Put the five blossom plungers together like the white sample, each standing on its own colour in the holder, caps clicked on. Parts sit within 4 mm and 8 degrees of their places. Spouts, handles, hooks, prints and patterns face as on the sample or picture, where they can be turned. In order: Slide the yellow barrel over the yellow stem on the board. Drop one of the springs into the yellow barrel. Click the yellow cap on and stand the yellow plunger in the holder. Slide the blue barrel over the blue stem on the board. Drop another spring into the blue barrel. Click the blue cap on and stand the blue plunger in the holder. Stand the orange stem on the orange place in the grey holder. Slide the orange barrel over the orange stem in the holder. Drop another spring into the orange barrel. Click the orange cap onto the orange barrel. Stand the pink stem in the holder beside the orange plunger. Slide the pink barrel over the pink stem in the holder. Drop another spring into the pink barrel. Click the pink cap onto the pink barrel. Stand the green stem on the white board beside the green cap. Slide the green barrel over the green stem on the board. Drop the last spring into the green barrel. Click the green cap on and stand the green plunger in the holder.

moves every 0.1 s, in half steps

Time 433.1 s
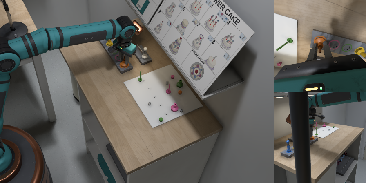C553 R496844560500600500417500556025

hold
R497496500
R496494499
R491488492
R487480479
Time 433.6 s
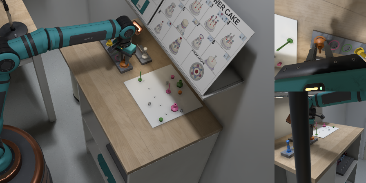C553 R496843560500600500417500556025

R484478448500504500500
R487480417500506500500
R506484391500510500500
R528488381500510500500
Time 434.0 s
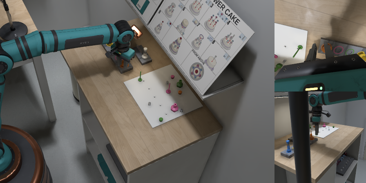C553 R495840547500600500419500559025

R549488377500514500500
R560490379500516500500
R564490381500520500500
R569492382500526500500
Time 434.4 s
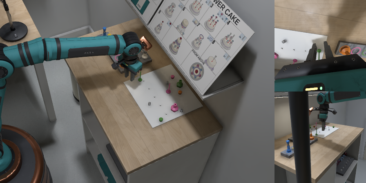C553 R505839528500600501425499566025

R574500388499532499500
R581504392499538499500
R587512401499540499500
R587518409500540500500
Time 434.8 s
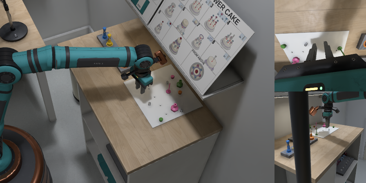C553 R518840510500600501440499580025

R576524423500536500500
R560526439499532499500
R537526460499522499500
R517520480499514499500
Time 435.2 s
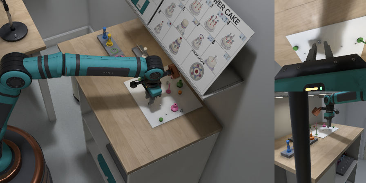C553 R528845501500600501454499589025

hold
hold
R497500500
hold
hold
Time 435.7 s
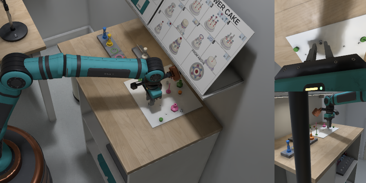C553 R528846500500600501456500590025

hold
R499498501
R497508503
R496516501499500501500
R496522501
R496520501
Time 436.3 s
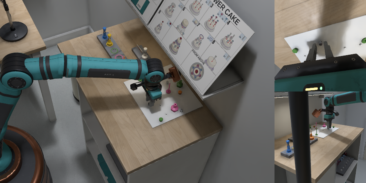C553 R528849500500600500456500590025

hold
hold
hold
hold
R499498501500500500475
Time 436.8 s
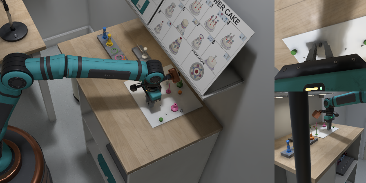C553 R528850500500600500456500590025

hold
hold
hold
R494492506
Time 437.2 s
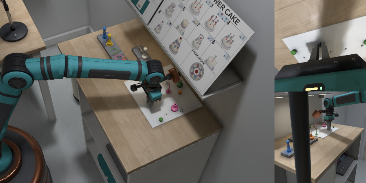C553 R528851501499600500456500590010

R490480513499498499500
R478470534499494499500
R462464561501490499500
R447464588501486499500
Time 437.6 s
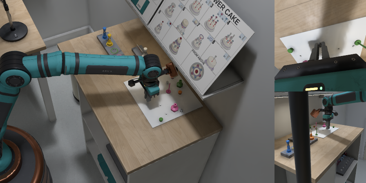C553 R524847507500600500453500588010

R438462602500484500500
R434460612500482500500
R436456613500478500500
R436454613501476501500
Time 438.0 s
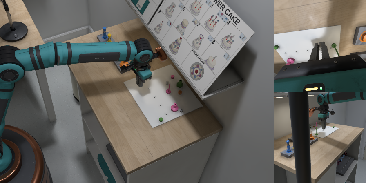C553 R514841524500600499444501583010

R437452615501476501500
R437454615501476501500
R438458616500478500500
R438460616500482500500
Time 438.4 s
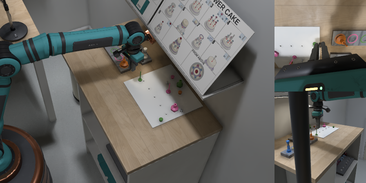C553 R505834543500600499433501574010

R440458615
R448462601501494501500
R459466578
R473480550
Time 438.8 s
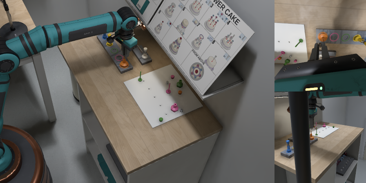C553 R497828559500600499430500572010

R485498524
R493508507
hold
hold
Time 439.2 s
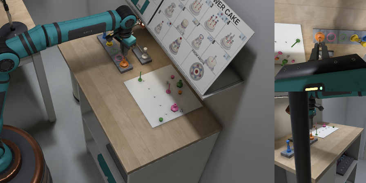C553 R496829561500600500430500572010

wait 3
R499500499
R499504499
R500510497501500499500
R501512499
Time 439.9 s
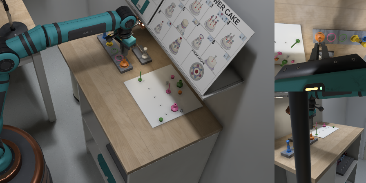C553 R496830561500600500430500572010

R501512499
R500512500
R499512499
R499512499
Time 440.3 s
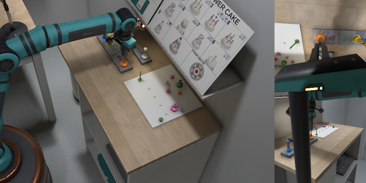C553 R496832561500600500430500572010

R499512499
R499514499
R497514500
R497512500
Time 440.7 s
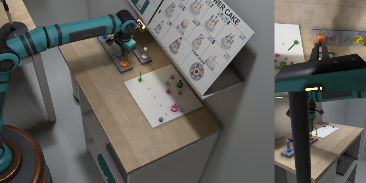C553 R496835560500600500430500572010

R497512500
R499512499
hold
R499504499
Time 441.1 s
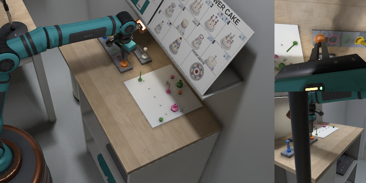C553 R496837561500600500430500572010

hold
hold
R499498499500498500522
hold
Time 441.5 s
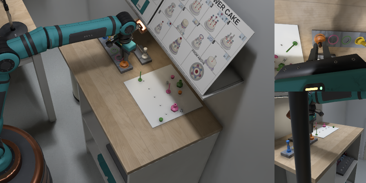C553 R496838561500600500430500571027

hold
hold
R497496497
R493488490500498500500
R489484480500494500500
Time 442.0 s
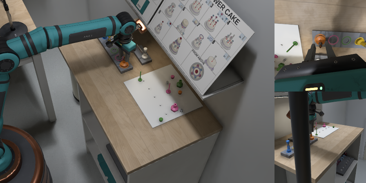C553 R496837560500600500429500571032

R486488466501490499500
R486498455501486499500
R488506446501482499500
R494510443500480497500
